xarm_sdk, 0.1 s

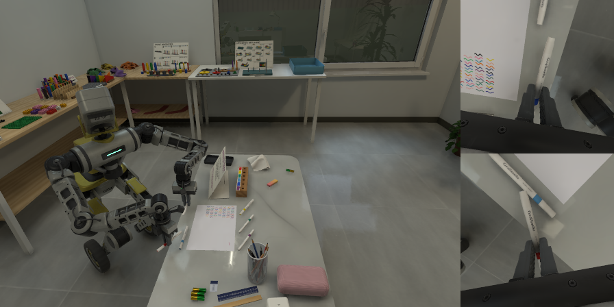R 500 -49 53, 0 0 -100, 100 2 0, 10. L 392 163 67, 0 0 -100, -83 -55 0, 10. Base. Camera 1241 -480 919, -57 66 -49, 77 63 -4
right.set_servo_cartesian([499.8, -49.5, 52.9, -179.9, 0.1, 91.2])
right.set_gripper_position(75)
left.set_servo_cartesian([391.6, 163.0, 67.2, 179.9, 0.0, -56.4])
left.set_gripper_position(75)
base.move(0.0, 0.0, 0.0)

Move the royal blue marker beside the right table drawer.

right.set_servo_cartesian([499.8, -49.4, 53.0, -180.0, 0.1, 91.2])
right.set_gripper_position(0)
left.set_servo_cartesian([390.8, 169.6, 38.2, 179.9, 0.0, -55.9])
left.set_gripper_position(0)
